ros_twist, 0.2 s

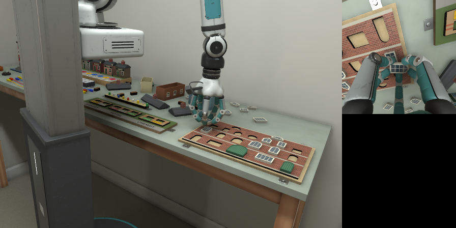R 360 -217 903, 0 1 -100, 80 60 1, 36, tips 0 -27 146, 23 -8 147, 17 24 146, -12 17 146, -29 -9 146. Base. Camera -316 -819 1244, 61 71 -35, 77 -63 6

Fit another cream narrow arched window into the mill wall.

twist: {linear: {x: 0.014, y: -0.211, z: -0.012}, angular: {x: -0.02, y: 0.03, z: -0.76}}
gripper: {position: 0.020}
thumb: {thumb_x: 0.000, thumb_y: 0.000, thumb_z: 0.000}
index: {index_x: 0.000, index_y: 0.000, index_z: 0.000}
middle: {middle_x: 0.000, middle_y: 0.000, middle_z: 0.000}
ring: {ring_x: 0.000, ring_y: 0.000, ring_z: 0.000}
little: {little_x: 0.000, little_y: 0.000, little_z: 0.000}
cmd_vel: {linear: {x: 0.000, y: 0.000}, angular: {z: 0.00}}
